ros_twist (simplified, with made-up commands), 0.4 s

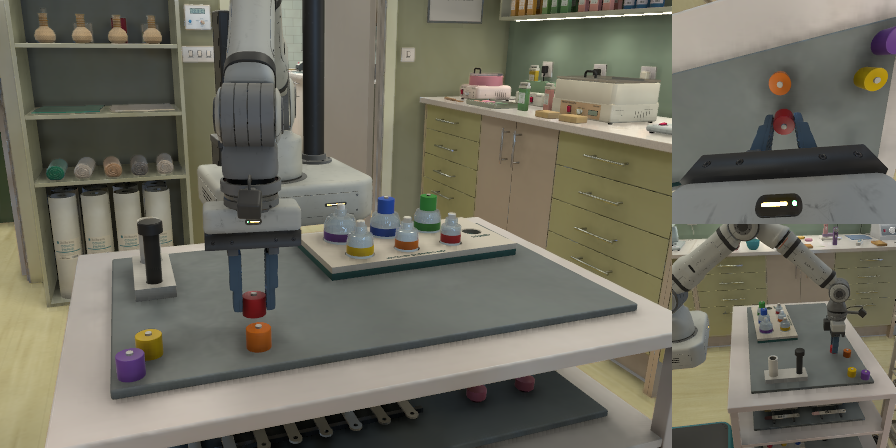R 650 -178 50, -1 -1 -100, -16 -99 1, 28. Base. Camera 1320 -330 351, -89 35 -29, 36 93 1

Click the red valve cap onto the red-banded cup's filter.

twist: {linear: {x: -0.085, y: 0.204, z: 0.050}, angular: {x: 0.00, y: 0.00, z: 0.00}}
gripper: {position: 0.020}
cmd_vel: {linear: {x: 0.000, y: 0.000}, angular: {z: 0.000}}
